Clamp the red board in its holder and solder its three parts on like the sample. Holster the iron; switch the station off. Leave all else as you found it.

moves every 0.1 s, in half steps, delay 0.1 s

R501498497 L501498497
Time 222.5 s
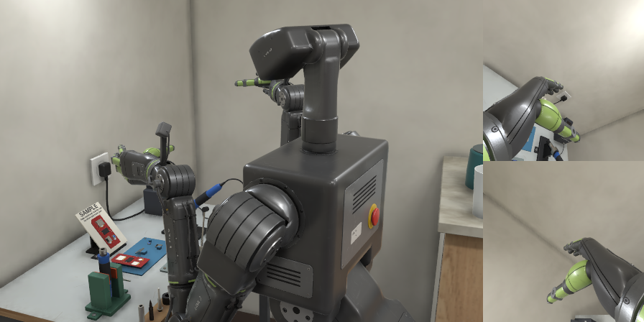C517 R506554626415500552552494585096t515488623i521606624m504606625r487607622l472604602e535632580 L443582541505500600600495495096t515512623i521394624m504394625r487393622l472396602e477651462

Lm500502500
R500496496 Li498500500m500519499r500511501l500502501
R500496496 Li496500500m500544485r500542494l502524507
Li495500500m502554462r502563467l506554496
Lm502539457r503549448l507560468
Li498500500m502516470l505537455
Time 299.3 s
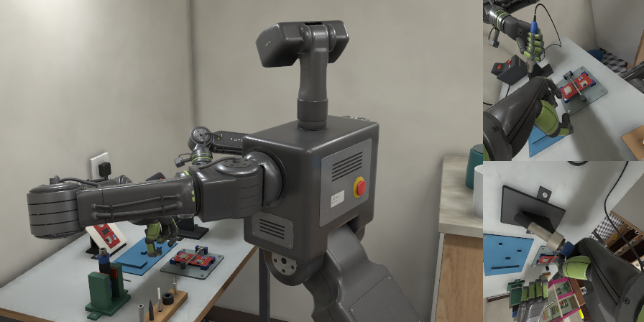C517 R465635582466532412562579505000t534566602i520540566m506540567r490537561l478537556e541609630 L451648545513599497455503411021t517478606i517428608m506457574r490460566l478461560e423582453

R514486497498498501500m500501496r500501496
R525474488497496503500i500504494
R538462481497496503500i500504494r500502497
R549452477m499502497l500501499
R557444476498498501500l500502499
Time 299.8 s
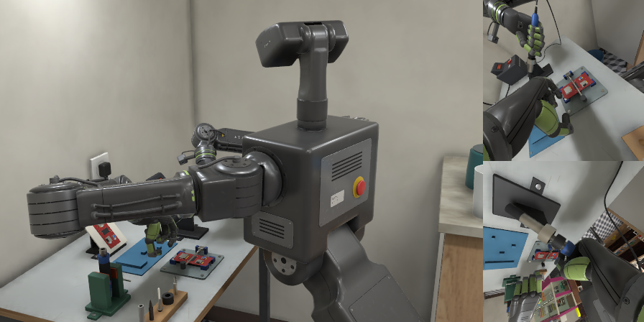C517 R470631580467530410561579504000t535565602i520540564m506539565r490537558l478537554e544608632 L451648545513599496455503411021t517478606i517428608m506457574r490460566l478461560e423582453

R559444471m499503497r500502499
R548464452499486496500m500503497
R532492428500472494500i500505495r500502499
R517518406498460490500m500504497l501501499
R508532392498454490500r500502499
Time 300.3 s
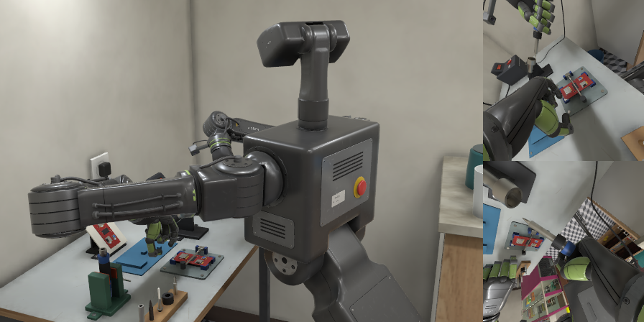C517 R483621568477529407561578510000t535565602i520540564m505539564r490537558l478538554e546606633 L451648545513599496455503411021t517478606i517428608m506457574r490460566l478461560e423582453

R503536396498456490500i500505495
R503536409501460491500i500506495r500503499
R504536438500472494500m500504496
R505534468499486498500
R505522490500496500500i501506495m500504496r500502499
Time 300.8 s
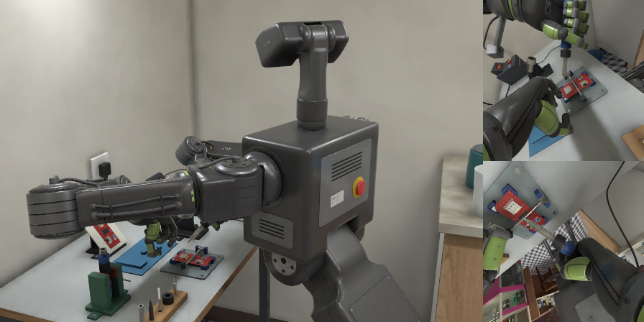C517 R485631543515529405561573532000t535565602i520541564m505540565r490538558l478538554e525612620 L451648545513599496455503411021t517478606i517428608m506457574r490460566l478461560e423582453

hold
Ri501507495m500505496l501501500
hold
Ri500507494
hold
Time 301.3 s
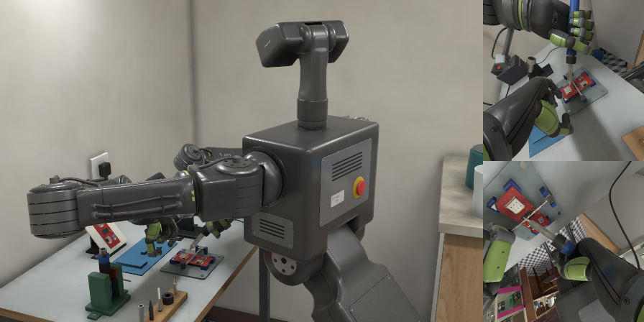C517 R486634541517529406560573533000t535565602i521541564m505540564r490538559l479538555e524614619 L451648545513599496455503411021t517478606i517428608m506457574r490460566l478461560e423582453

hold
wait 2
R504512500l501501499
R506524500
R501522502502502499500
R494516502
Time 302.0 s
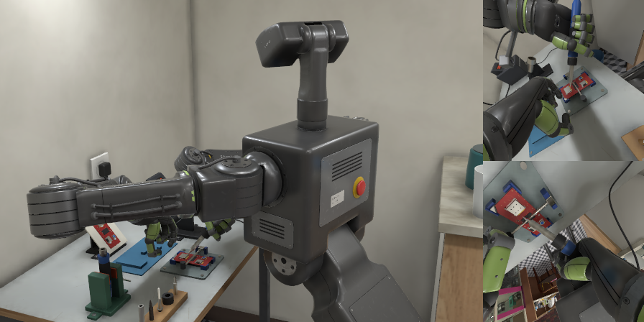C517 R486637541517529406560573533000t535565602i521541564m505540564r490538559l479538555e525615619 L451648545513599496455503411021t517478606i517428608m506457574r490460566l478461560e423582453

Rl500500499
Rm500505496
Rr501501499
Rm500505495
hold
hold
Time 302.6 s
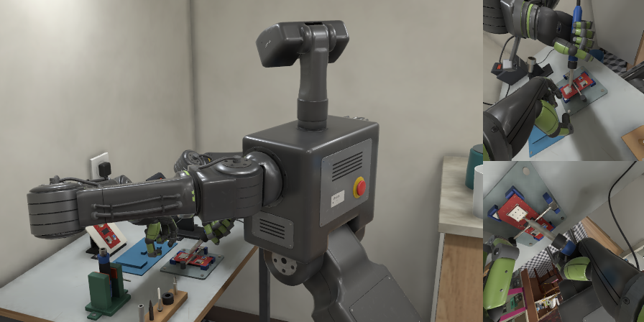C517 R485639542516530406560573533000t535565602i520541564m506540564r490538559l478538554e525615618 L451648545513599496455503411021t517478606i517428608m506457574r490460566l478461560e423582453

Rm500506496
hold
hold
Rr500502499
hold
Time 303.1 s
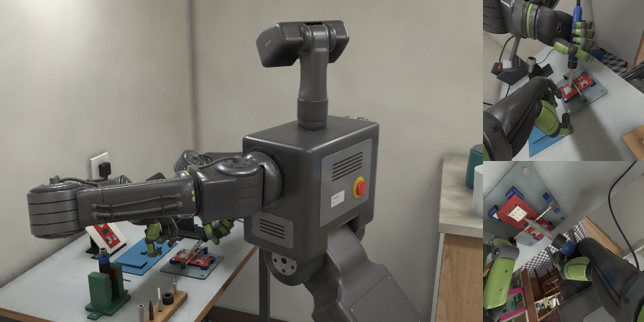C517 R485639542516530406560573533000t535565602i520541564m506540564r490538559l478538554e525615618 L451648545513599496455503411021t517478606i517428608m506457574r490460566l478461560e423582453

hold
R506482500
R514466497
R534468483m499506495
R550484468497498499500r499501499l500501500
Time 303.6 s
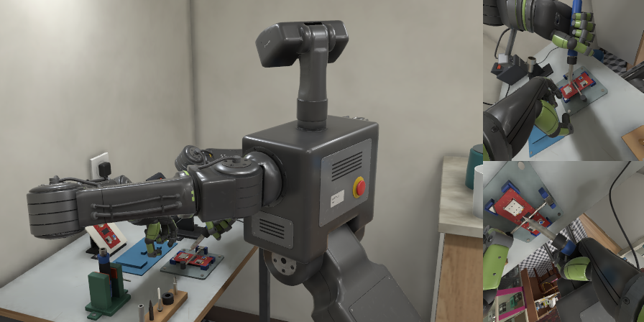C517 R487635541516530406561572533000t535565602i520541564m506540564r490538559l478537554e525614619 L451648545513599496455503411021t517478606i517428608m506457574r490460566l478461560e423582453

R554498467
R545508472499498498500
R526516484m500506495
R509522495
R498518501
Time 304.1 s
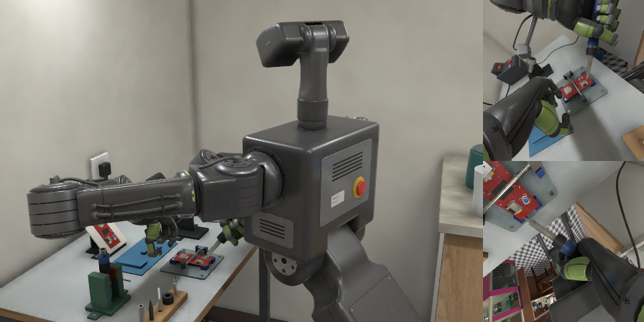C517 R497637534518528406561572533000t535565602i520541564m505540564r489538559l478538555e528617619 L451648545513599496455503411021t517478606i517428608m506457574r490460566l478461560e423582453

R494512502r501501500l501501499
Rm500506495
hold
R501500502r500501499l500500499
hold
hold
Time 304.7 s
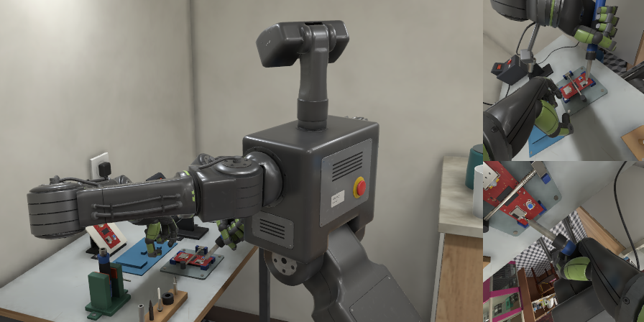C517 R496639534518529406561572533000t535565602i520541564m505540564r490538559l478538555e528619619 L451648545513599496455503411021t517478606i517428608m506457574r490460566l478461560e423582453

hold
Rl501500499
Ri501507495
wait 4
Rm501506495
hold
Ri500507495
Rm500506495
R506496504r500501499
R513488512
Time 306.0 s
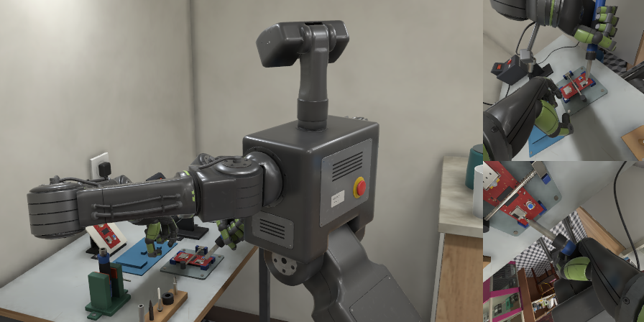C517 R496639534518529406560572534000t535565602i520541564m506540564r490538559l478538554e528618619 L451648545513599496455503411021t517478606i517428608m506457574r490460566l478461560e423582453

R519488521m499506495
R518494525
R512502519
R499506509
R494508502
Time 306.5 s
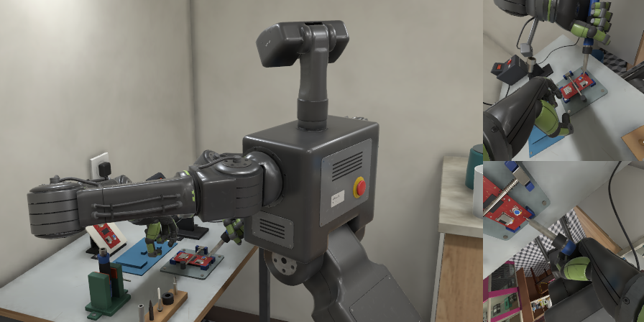C517 R499638539518528406561572533000t535565602i520541564m505540564r490538559l478537554e533618622 L451648545513599496455503411021t517478606i517428608m506457574r490460566l478461560e423582453

hold
Rr501501498
hold
hold
Rr500501499l500501500
Ri501507495
hold
hold
Rr500501499
hold
Rm500507496
Rl501500499
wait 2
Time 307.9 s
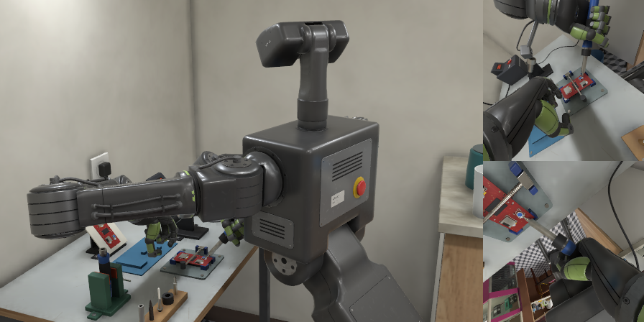C517 R498639539518529406560572534000t535565602i521541564m505541564r490538558l479538555e532618622 L451648545513599496455503411021t517478606i517428608m506457574r490460566l478461560e423582453

R507476502m500506495
R509456507500504500500
R500448528499512503500
R488450552500520504500l500501499
R474454578500530506500
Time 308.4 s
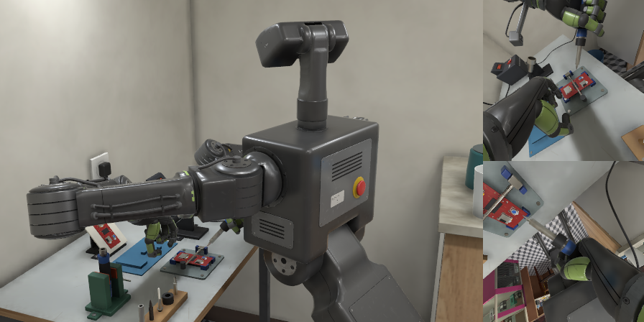C517 R497630543511529405562573529000t535565602i521541564m506541564r490538558l479538554e534615625 L451648545513599496455503411021t517478606i517428608m506457574r490460566l478461560e423582453

R466458597499538509500
R462458602499542509500r499501500
R462462596501540508500m500506495
R465476576501530508500i500506494e535476519
R467494553502520506500m500506494r500501499
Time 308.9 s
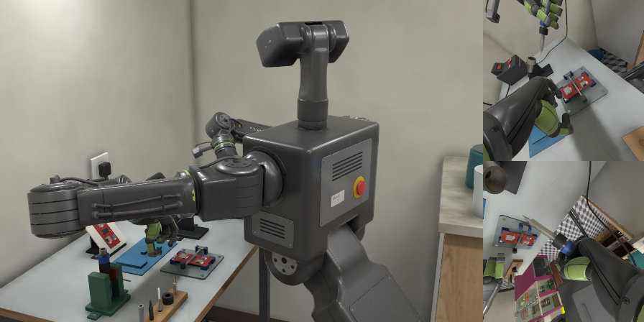C517 R486620569476529407562578508000t535565602i521541564m506541564r490538559l478538554e549607634 L451648545513599496455503411021t517478606i517428608m506457574r490460566l478461560e423582453

R467512532501510502500
R467524519500504500500
R468528512i500507495
R474526510
R487516505m499506496
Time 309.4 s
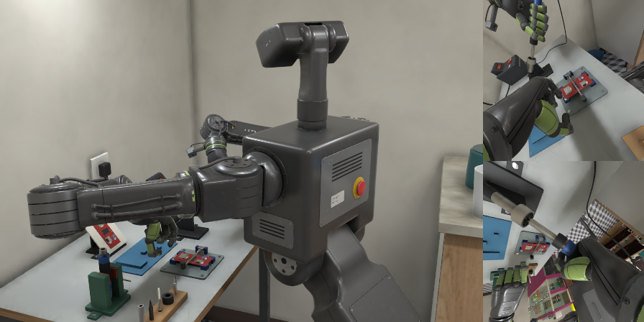C517 R476625576470528409562579504000t535565602i520541564m506540563r490538559l478538554e548607634 L451648545513599496455503411021t517478606i517428608m506457574r490460566l478461560e423582453

Rr501501499
hold
hold
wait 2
Rm500506496
Rl501500500
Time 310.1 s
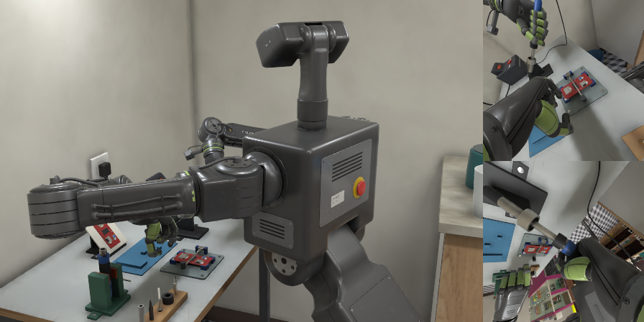C517 R475626577469528409562579504000t535565602i520542564m505541564r490538559l479538555e547607633 L451648545513599496455503411021t517478606i517428608m506457574r490460566l478461560e423582453

Rr500501499
hold
Ri501506494m500506495
hold
R500498500
R494502502501502502500r499501499l500501499
R491506504
R491508504
